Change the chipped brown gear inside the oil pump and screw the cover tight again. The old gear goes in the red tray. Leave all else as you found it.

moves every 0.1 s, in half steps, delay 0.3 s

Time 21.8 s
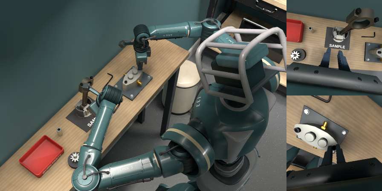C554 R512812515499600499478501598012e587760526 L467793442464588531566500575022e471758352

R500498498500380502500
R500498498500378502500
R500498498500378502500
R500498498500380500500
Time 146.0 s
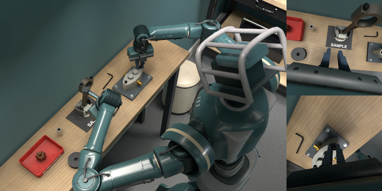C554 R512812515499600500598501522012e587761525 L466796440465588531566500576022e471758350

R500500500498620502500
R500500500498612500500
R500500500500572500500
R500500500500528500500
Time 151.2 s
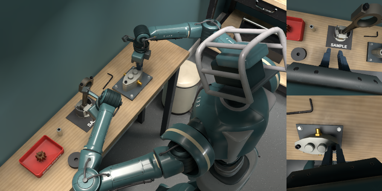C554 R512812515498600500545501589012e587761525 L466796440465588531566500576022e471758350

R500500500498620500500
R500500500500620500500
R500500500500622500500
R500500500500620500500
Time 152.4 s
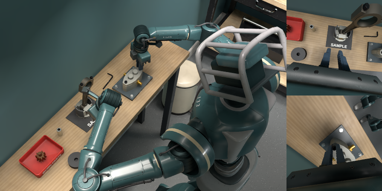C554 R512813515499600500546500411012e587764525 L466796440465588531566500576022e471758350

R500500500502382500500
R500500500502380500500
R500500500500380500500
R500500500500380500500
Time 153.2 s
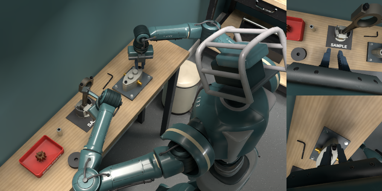C554 R512813515499600500597501524018e587762525 L466796440465588531566500576022e471758350

R500500500500380500500
R500500500502380500500
R500500500502380500500
R500500500500380498500
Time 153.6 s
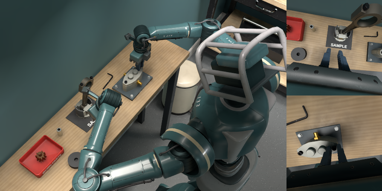C554 R512813515498600500544501590018e587760525 L466796440465588531566500576022e471758350

R500500500500380498500
R500500500500378500500
R500500500500380500500
R500500500500380500500
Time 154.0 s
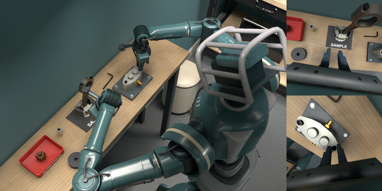C554 R512813515499600500458500591018e587759526 L466796440465588531566500576022e471758350

R500500500502380500500
R500500500502380500500
R500500500500380500500
R500500500500380500500
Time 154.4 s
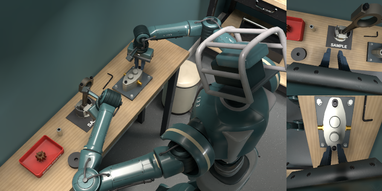C554 R512813515499600500403499526018e587758526 L466796440465588531566500576022e471758350

R500500502500380500500
R500498500502380500500
R500498500502380500500
R500500500502394498482
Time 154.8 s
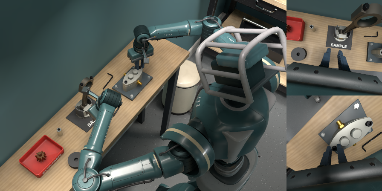C554 R512813515498600500419499442018e587757526 L466796440465588531566500576022e471758350

R500502500500476498500
R500500498498566500500
R500500500498612502500
R500500500500620500500
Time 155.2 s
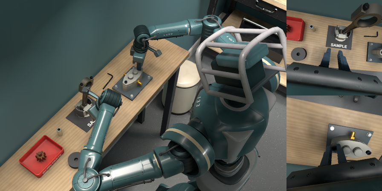C554 R512813515499600500481500402013e587756526 L466796440465588531566500576022e471758350

R500500500500622500500
R500500500498620500500
R500500500498620502500
R500500500500620502500
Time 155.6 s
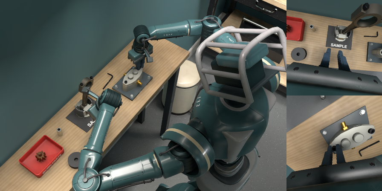C554 R512813515499600500417499444012e587757526 L466796440465588531566500576022e471758350

R500500500500620500500
R500500500500620500500
R500500500498622500500
R500500500498622502500
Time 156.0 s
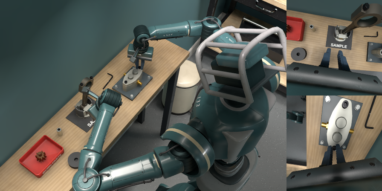C554 R512813515499600500404499527012e587758526 L466796440465588531566500576022e471758350

R500500500500620502500
R500500500500620500500
R500500500500620500500
R500500500500620500500
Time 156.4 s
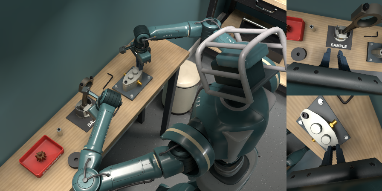C554 R512813515498600500460500592012e587759526 L466796440465588531566500576022e471758350

R500500500498620500500
R500500500498620500500e500500500
R500500500500620500500
R500500500500622500500
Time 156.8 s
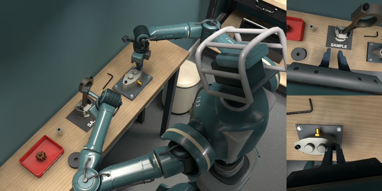C554 R512813515499600500545500589012e587760525 L466796440465588531566500576022e471758350

R500500500500622500500
R500500500500620502500
R500500500500620502500
R500502500498620500500
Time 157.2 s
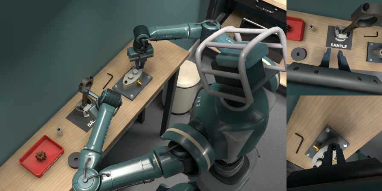C554 R512813515499600500598501522012e587761525 L466796440465588531566500576022e471758350

R500502500498622500500
R500502500500612500500
R500502500500572500500
R500500500500528500500
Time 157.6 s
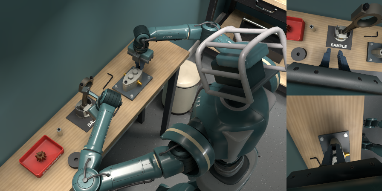C554 R512813515499600500579501439012e587763525 L466796440465588531566500576022e471758350

hold
hold
R500500500500450500510
R500500500500400500505
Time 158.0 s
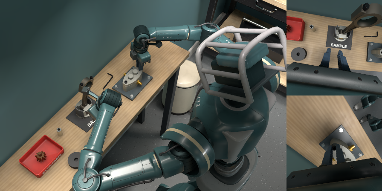C554 R512813515499600500546501411012e587764524 L466796440465588531566500576022e471758350

R500500500500378500500
R500500500500376500500
R500500500500378500500
R500500500502378500500
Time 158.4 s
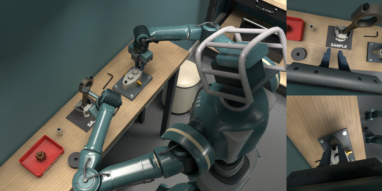C554 R512813515499600500581501441017e587764525 L466796440465588531566500576022e471758350

R500500500502378500500
R500500500500376500500
R500500500500378500500
R500500500502378500500
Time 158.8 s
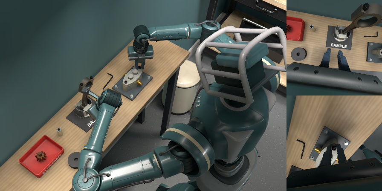C554 R512813515499600500596501526017e587762525 L466796440465588531566500576022e471758350

R500500500502378500500
R500500500500376500500
R500500500500376498500
R500500500500378500500
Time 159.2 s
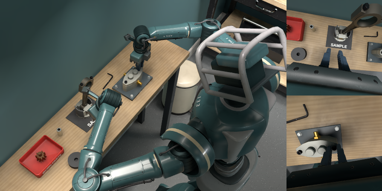C554 R512813515499600500540500591017e587760525 L466796440465588531566500576022e471758350

R498500500500378500500
R500500502502378500500
R500500500502376500500
R500500500500378500500
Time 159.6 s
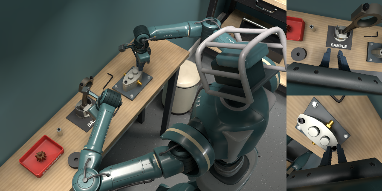C554 R512813515499600500454500589017e587759526 L466796440465588531566500576022e471758350

R500500500500376498500
R500500500502378500500
R500500500502378500500
R500500500500378500500
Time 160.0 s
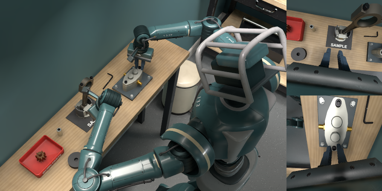C554 R512813515499600500402499519017e587758526 L466796440465588531566500576022e471758350

R500500500500378498500
R500500500500394500483
R500498500500476500500
R500500500500566500500
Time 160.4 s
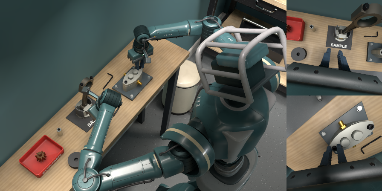C554 R512813515498600500424499435017e587757526 L466796440465588531566500576022e471758350

R500500500500612500500
R500500500500622500500
R500500500500622500500
R500500500498622500500
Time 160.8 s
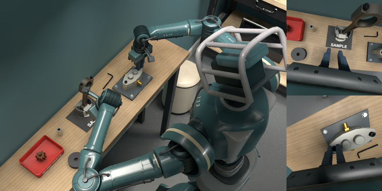C554 R512813515499600500422499437012e587756526 L466796440465588531566500576022e471758350

R500500500498622502500
R500500500500624502500
R500500500500622500500
R500500500500622500500
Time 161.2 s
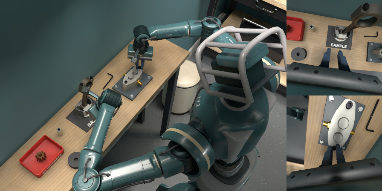C554 R512813515499600500402499521012e587758526 L466796440465588531566500576022e471758350

R500500500500622500500
R500500500498624502500
R500500500498624502500
R500500500500622500500
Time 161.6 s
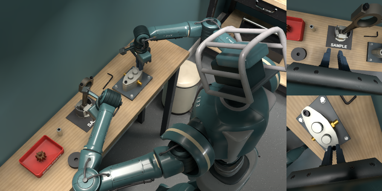C554 R512813515499600500454500589012e587759526 L466796440465588531566500576022e471758350

R500500500500622500500
R500500500500624500500
R500500500498624500500e500502500
R500500500498624500500
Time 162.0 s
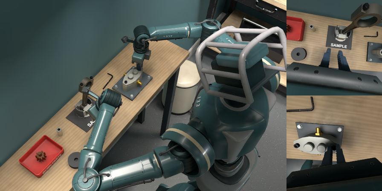C554 R512813515499600500541500591013e587761525 L466796440465588531566500576022e471758350

R500500500500624500500
R500500500500624500500
R500500500500624500500
R500500500500624500500
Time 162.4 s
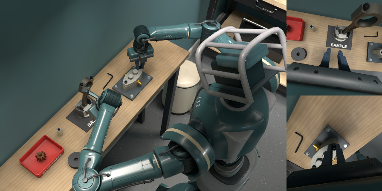C554 R512813515499600500597501525013e587761525 L466796440465588531565500576022e471758350

R500500500500622500500
R500500500498616502500
R500500500498574500500
R500500500500528500500
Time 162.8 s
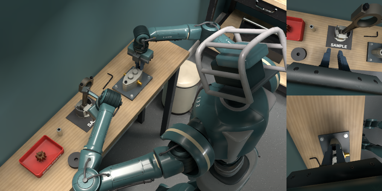C554 R512813515499600500580501440012e587763525 L466796440465588531566500576022e471758350

hold
hold
R500500500500500500510
R500500500500500500505
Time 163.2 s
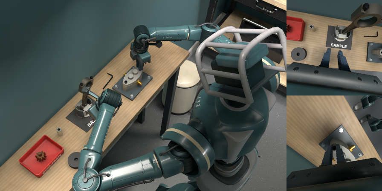C554 R512813515499600500547501412012e587765525 L466796440465588531566500576022e471758350

hold
hold
R500498500
R500488500
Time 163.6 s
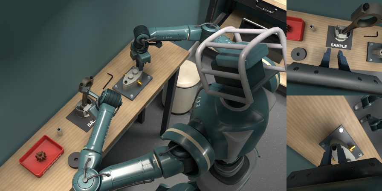C554 R512813515499600500546500411017e587765525 L466796440465588531566500576022e471758350

R500476500500492500500
R500482500500456500500
R500494500500416500483
R500500500500394500500
R500498500500390500500
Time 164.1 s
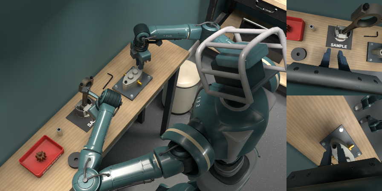C554 R512810515499600500551501414017e587763525 L466796440465588531566500576022e471758350

R500500500502390500500
R500502500502396500500
R500506500500432500500
R500510500500474500500
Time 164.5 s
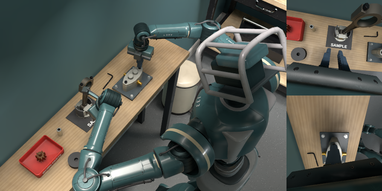C554 R512810515499600500596501473000e587762525 L466796440465588531566500576022e471758350

R500514500
R500518500
R500522500
R500530500
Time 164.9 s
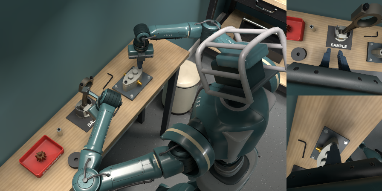C554 R512811515499600500599501513000e587761525 L466796440465588531566500576022e471758350

R500538500
R500544500500508498500
R500546500498546498500
R500546500498588498500
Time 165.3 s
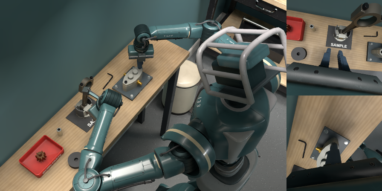C554 R512811515498600500599502513000e587761525 L467796439464588531566500576022e471758350

R500546500497608496500
R500546498498614498500
R497546496498614500500
R495546497498608500500
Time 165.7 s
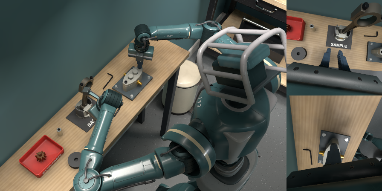C554 R512811515498600501596502473000e587762525 L467796439464588531566500576022e471758350

R493546497498570498500
R491546497498530498500
hold
hold
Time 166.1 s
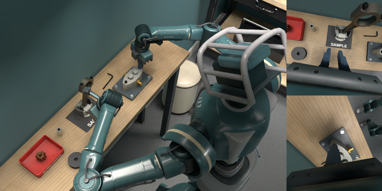C554 R513811515498600501551502414000e587764525 L467796439464588531566500576022e471758350

R491534497
R491522497
R491510497
R491498497
R491486497
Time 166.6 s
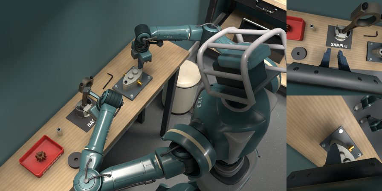C554 R513811515499600501546501411000e587765524 L467796439464588531566500576022e471759350

R498472500501498504500
R500456502508484511500
R501444506515470518515
R516442510522460521500
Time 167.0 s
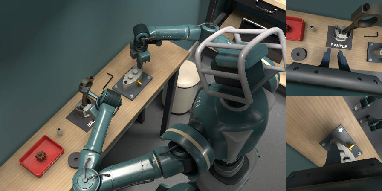C554 R512809515499600500546500411000e586763525 L466796440465588531565500576022e471759350

R536446510526452522535
R555452511528452522500
R567456513530452520540e602478530
R573458514533452517500
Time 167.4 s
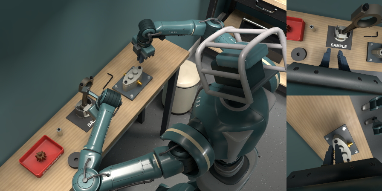C554 R513799516488599509561514422011e592760528 L466796440465588531566500576022e471758350

R571462511535458515500
R543478505522474509500
R516492501
hold
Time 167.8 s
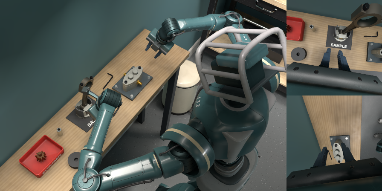C554 R527789519467592523580540455047e612755534 L466796440465588531566500576022e471759350

R498502500500500500500
hold
hold
hold
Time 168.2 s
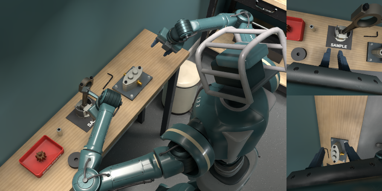C554 R533786519461588528583547469060e621754534 L466796440465588531565500576022e471759350

hold
hold
hold
hold
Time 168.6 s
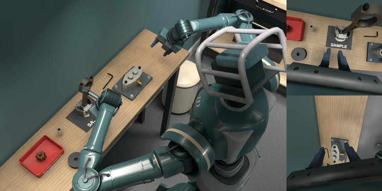C554 R533786519460588528582547469060e621754534 L466796440465588531566500576022e471759350

hold
hold
hold
hold
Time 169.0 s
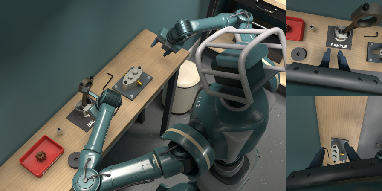C554 R533786519461588528582547469060e621754534 L466796440465588531566500576022e471759350

done
